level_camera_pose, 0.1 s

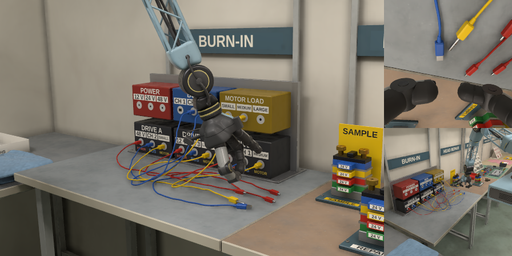R 116 388 1260, 40 92 1, 32 -15 93, 22, tips 0 -24 158, 30 124 157, 0 21 160, -30 125 157. Camera 1330, -1 20 98, 100 3 0
R529597565540592501532485593022t500500500i500500500m500500500r500500500

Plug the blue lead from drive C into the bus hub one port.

R529605565540591501532484593021r500499500
